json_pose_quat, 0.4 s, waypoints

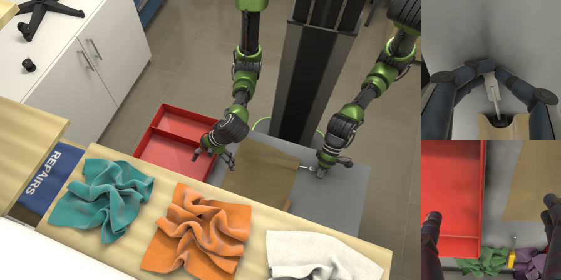R 456 -229 104, 14 0 -99, -17 99 -3, 126, tips 0 -75 146, 12 74 147, -12 74 147. L 312 163 19, -1 5 -100, 99 -15 -2, 5, tips 0 13 144, 12 -4 143, -12 -14 147. Base. Camera 891 22 1183, -42 -24 -88, -37 93 -8
{"right": {"position": [0.456, -0.229, 0.104], "rotation": [0.070, -0.086, 0.994, -0.007], "gripper": 0.126, "thumb": [0.000, -0.075, 0.146], "index": [0.012, 0.074, 0.147], "middle": [-0.012, 0.074, 0.147]}, "left": {"position": [0.312, 0.163, 0.019], "rotation": [0.023, -0.758, -0.652, -0.014], "gripper": 0.005, "thumb": [0.000, 0.013, 0.144], "index": [0.012, -0.004, 0.143], "middle": [-0.012, -0.014, 0.147]}, "base": [0.000, 0.000, 0.000]}

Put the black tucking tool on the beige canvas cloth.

{"right": {"rotation": [0.071, -0.079, 0.994, -0.003]}, "left": {"position": [0.299, 0.195, 0.020], "rotation": [0.034, -0.730, -0.682, -0.021], "gripper": 0.000, "thumb": [0.000, 0.005, 0.141], "index": [0.012, -0.004, 0.142], "middle": [-0.012, 0.000, 0.141]}}
